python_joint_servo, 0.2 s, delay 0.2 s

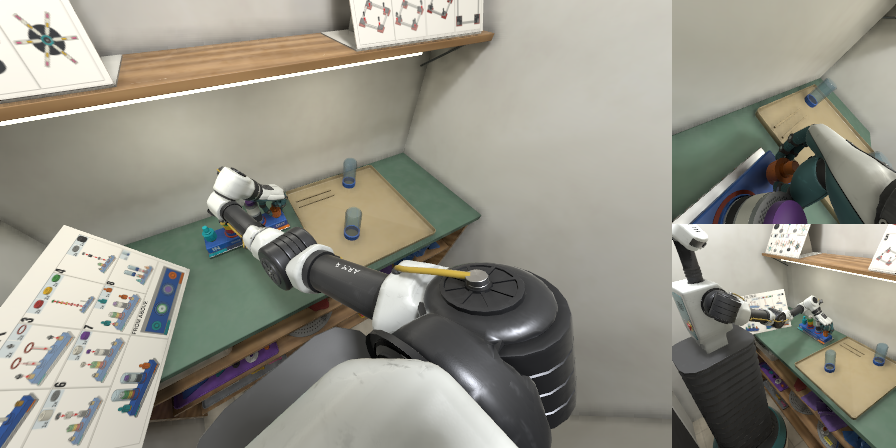R joints 53 -11 33 -44 -85 92, 632 -220 73, 0 0 -100, 17 -99 0, 26, tips 10 26 124, 24 64 125, 6 68 125, -10 43 56, -22 42 51. Torso joints 392. Base. Head -38 50. Camera 62 -49 669, 49 -40 -78, -62 -79 1
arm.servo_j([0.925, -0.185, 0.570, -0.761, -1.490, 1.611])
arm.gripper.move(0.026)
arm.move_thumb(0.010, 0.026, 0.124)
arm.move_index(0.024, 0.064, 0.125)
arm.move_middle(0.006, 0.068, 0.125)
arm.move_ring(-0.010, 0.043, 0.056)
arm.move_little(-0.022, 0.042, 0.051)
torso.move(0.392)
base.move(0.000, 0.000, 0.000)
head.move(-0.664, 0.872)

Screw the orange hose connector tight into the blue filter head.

arm.servo_j([0.925, -0.183, 0.574, -0.758, -1.501, 1.611])
arm.gripper.move(0.024)
arm.move_thumb(0.010, 0.025, 0.124)
arm.move_index(0.024, 0.065, 0.125)
arm.move_middle(0.007, 0.069, 0.125)
arm.move_little(-0.021, 0.041, 0.051)
